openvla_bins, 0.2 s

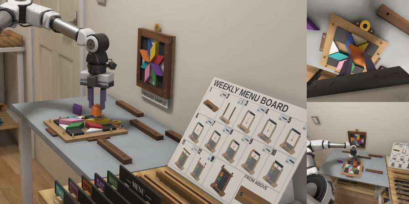R -201 12 1814, -4 96 27, 93 13 -33, 33. Base. Camera 598, 4 -96 -27

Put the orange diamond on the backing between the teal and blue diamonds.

102 126 149 130 114 124 62 128 128 128
